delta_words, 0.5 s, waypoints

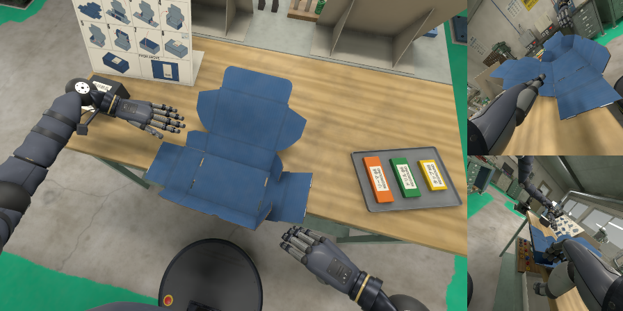R 146 579 -16, -33 91 27, -70 -42 57, 54, tips 15 14 124, 21 83 125, 4 85 125, -12 86 122, -28 89 109. L -258 619 345, 26 96 -3, -96 27 11, 26, tips 56 -104 74, 26 -140 101, 4 -150 107, -17 -145 97, -40 -122 86. Base. Camera 1527, -1 92 39, 100 1 0

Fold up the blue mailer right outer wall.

R left 13 up 52 away 49 tipnear 2 ccw 10 tipright 3 close 12t500503500i500493500m500491500r500489500l500490500 L left 25 down 47 away 28 tipaway 0 open 1t500500500i501498496m500496495r500500501l500500500 B500500500
